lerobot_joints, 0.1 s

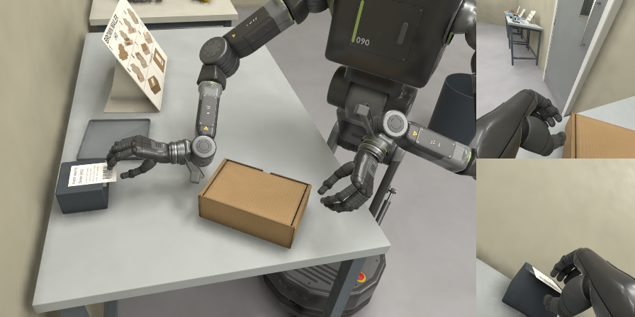R joints 46 37 -76 66 -38 -77 118, 621 -426 881, 60 -58 -55, 40 -38 84, 32, tips 15 23 124, 21 70 126, 4 70 125, -12 71 122, -28 72 109. L joints 19 30 -54 126 -15 -77 119, 429 58 925, 48 -58 -66, -77 -64 -1, 16, tips 15 -31 124, 21 -62 125, 4 -62 125, -12 -63 122, -27 -65 109. Torso joints 349. Base. Camera 1062 210 1551, -64 -40 -65, -56 83 4
{"right_j1.pos": 46.1, "right_j2.pos": 37.0, "right_j3.pos": -75.5, "right_j4.pos": 65.6, "right_j5.pos": -38.1, "right_j6.pos": -77.4, "right_j7.pos": 117.5, "right_grip.pos": 33, "right_thumb_x.pos": 14.8, "right_thumb_y.pos": 23.4, "right_thumb_z.pos": 124.4, "right_index_x.pos": 21.0, "right_index_y.pos": 69.9, "right_index_z.pos": 125.6, "right_middle_x.pos": 4.1, "right_middle_y.pos": 70.2, "right_middle_z.pos": 125.3, "right_ring_x.pos": -12.1, "right_ring_y.pos": 70.6, "right_ring_z.pos": 121.8, "right_little_x.pos": -27.9, "right_little_y.pos": 72.4, "right_little_z.pos": 109.4, "left_j1.pos": 19.3, "left_j2.pos": 29.8, "left_j3.pos": -53.9, "left_j4.pos": 126.2, "left_j5.pos": -14.8, "left_j6.pos": -77.1, "left_j7.pos": 119.2, "left_grip.pos": 17, "left_thumb_x.pos": 15.0, "left_thumb_y.pos": -31.0, "left_thumb_z.pos": 124.5, "left_index_x.pos": 21.2, "left_index_y.pos": -62.4, "left_index_z.pos": 125.1, "left_middle_x.pos": 3.5, "left_middle_y.pos": -62.2, "left_middle_z.pos": 125.1, "left_ring_x.pos": -12.0, "left_ring_y.pos": -62.9, "left_ring_z.pos": 121.9, "left_little_x.pos": -27.2, "left_little_y.pos": -65.2, "left_little_z.pos": 108.8, "t1.pos": 349.3, "forward.pos": 0.0, "left.pos": 0.0, "turn_left.pos": 0.0}

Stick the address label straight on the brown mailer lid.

{"right_j1.pos": 46.4, "right_j2.pos": 34.9, "right_j3.pos": -76.2, "right_j4.pos": 59.7, "right_j5.pos": -41.5, "right_j6.pos": -76.5, "right_j7.pos": 121.5, "right_grip.pos": 33, "right_thumb_x.pos": 14.9, "right_thumb_y.pos": 23.4, "right_thumb_z.pos": 124.0, "right_index_x.pos": 21.0, "right_index_y.pos": 70.5, "right_index_z.pos": 125.3, "right_middle_x.pos": 4.1, "right_middle_y.pos": 70.2, "right_middle_z.pos": 125.3, "right_ring_x.pos": -12.2, "right_ring_y.pos": 70.6, "right_ring_z.pos": 121.8, "right_little_x.pos": -27.9, "right_little_y.pos": 72.2, "right_little_z.pos": 109.4, "left_j1.pos": 19.3, "left_j2.pos": 29.9, "left_j3.pos": -53.9, "left_j4.pos": 126.2, "left_j5.pos": -14.8, "left_j6.pos": -77.1, "left_j7.pos": 119.2, "left_grip.pos": 18, "left_thumb_x.pos": 14.4, "left_thumb_y.pos": -30.8, "left_thumb_z.pos": 124.2, "left_index_x.pos": 21.2, "left_index_y.pos": -62.3, "left_index_z.pos": 125.1, "left_middle_x.pos": 3.5, "left_middle_y.pos": -62.3, "left_middle_z.pos": 125.1, "left_ring_x.pos": -12.0, "left_ring_y.pos": -63.0, "left_ring_z.pos": 121.9, "left_little_x.pos": -27.1, "left_little_y.pos": -65.2, "left_little_z.pos": 108.8, "t1.pos": 349.3, "forward.pos": -0.2, "left.pos": 0.0, "turn_left.pos": 0.0}
